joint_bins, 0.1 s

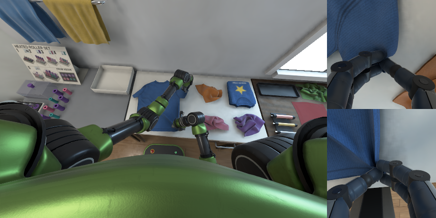R joints -16 -25 128 36 -89 112, 293 -96 820, 0 -2 -100, -3 -100 2, 0, tips 0 -7 144, 12 2 146, -12 3 146. L joints -33 31 66 14 -53 167, 613 -162 842, 0 -12 -99, 72 -68 9, 0, tips 0 6 145, 12 -4 146, -12 -5 147. Torso joints 617. Base. Head 3 66. Camera 92 1 1600, 41 2 -91, 5 -100 0

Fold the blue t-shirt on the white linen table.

122 130 130 123 127 135 1 128 128 128 128 128 128 128 128 128 131 125 136 131 125 130 1 128 128 128 128 128 128 128 128 128 128 128 128 128 128 128
